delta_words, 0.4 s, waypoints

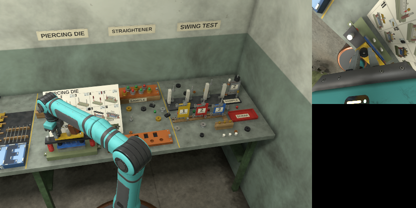R -483 1151 1028, 0 100 0, 28 0 96, 23. Base. Camera 1300, 2 67 75, 100 -3 0

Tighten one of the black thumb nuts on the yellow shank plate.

R right 0 cw 9 close 12 B500500500
